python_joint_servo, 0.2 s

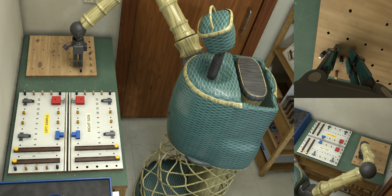R joints 141 39 15 107 -56 -51 19, 705 -388 44, 0 0 -100, 17 -99 0, 30. Torso joints 579. Base. Camera 479 1203 1472, -9 -69 -72, -99 -1 14
arm.servo_j([2.467, 0.689, 0.258, 1.863, -0.969, -0.890, 0.331])
arm.gripper.move(0.030)
torso.move(0.579)
base.move(0.000, 0.000, 0.000)

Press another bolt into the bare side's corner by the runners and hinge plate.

arm.servo_j([2.467, 0.690, 0.259, 1.863, -0.971, -0.890, 0.333])
